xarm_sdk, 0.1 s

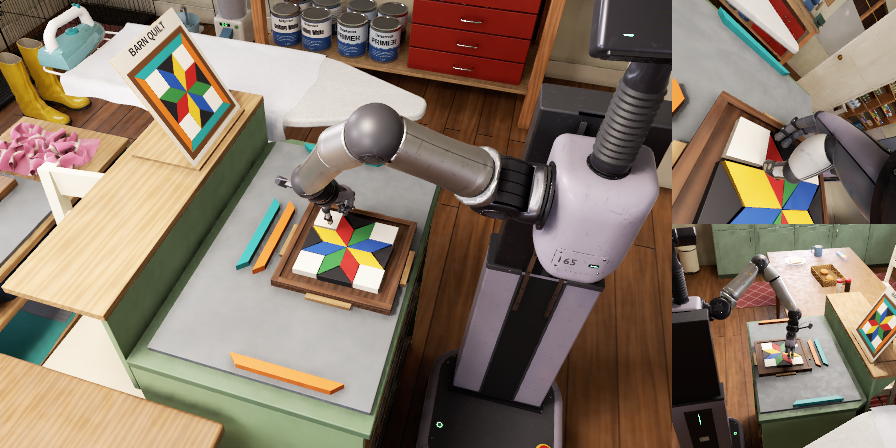R -26 -486 923, 0 0 -100, -90 44 0, 29, tips 13 19 104, 20 60 105, 5 61 105, -8 34 55. Base. Camera 870 -234 1846, -67 -19 -71, -27 96 0
arm.set_servo_cartesian([-26.2, -485.9, 923.2, 180.0, 0.0, -116.1])
arm.set_gripper_position(306)
arm.move_thumb(12.8, 18.9, 104.4)
arm.move_index(20.0, 60.2, 105.4)
arm.move_middle(5.4, 60.7, 105.0)
arm.move_ring(-8.3, 34.2, 55.3)
base.move(0.0, 0.0, 0.0)

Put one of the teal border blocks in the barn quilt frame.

arm.set_servo_cartesian([-17.1, -515.6, 923.4, 180.2, -0.3, -96.6])
arm.set_gripper_position(223)
arm.move_thumb(12.8, 26.9, 102.4)
arm.move_index(20.0, 57.2, 104.4)
arm.move_middle(5.4, 57.7, 104.0)
arm.move_ring(-8.2, 34.2, 53.3)
base.move(0.1, 0.0, 0.0)
